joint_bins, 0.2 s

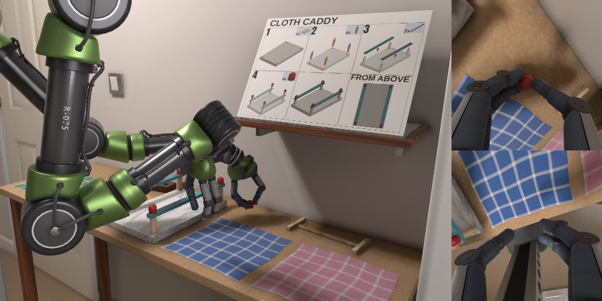R joints 29 -19 140 52 -115 102, 328 -250 147, 12 6 -99, -28 -95 -9, 34, tips 0 -26 146, 12 25 147, -12 25 147. L joints -36 31 60 14 -39 155, 634 -195 53, 23 -12 -97, 59 -78 23, 11, tips 0 15 144, 12 -13 146, -12 -14 146. Torso joints 665. Base. Camera -332 -792 501, 79 56 -24, 58 -81 1

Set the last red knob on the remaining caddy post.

128 128 128 128 128 128 69 128 128 128 128 128 128 128 128 128 132 110 168 132 102 125 1 128 128 128 128 128 128 128 128 128 128 128 128 128
